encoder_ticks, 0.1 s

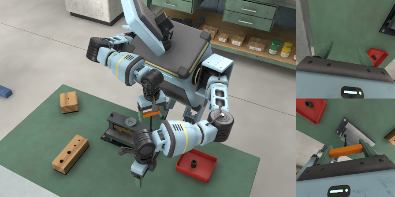R joints 144 -6 -93 86 116 -87 33, 383 120 238, 1 -1 -100, 85 -53 1, 83. L joints 126 34 -89 71 -85 98 -44, 615 256 185, 0 0 -100, -99 -17 0, 78. Torso joints 394. Base. Camera 1128 655 1212, -58 -43 -69, -60 80 0
3690,1975,994,3025,3372,1053,2421,83,3483,2439,1039,2854,1078,3163,1553,78,394,0,0,2048

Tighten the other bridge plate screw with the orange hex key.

3689,1974,993,3021,3373,1052,2421,73,3483,2439,1039,2852,1078,3163,1551,78,394,0,0,2048
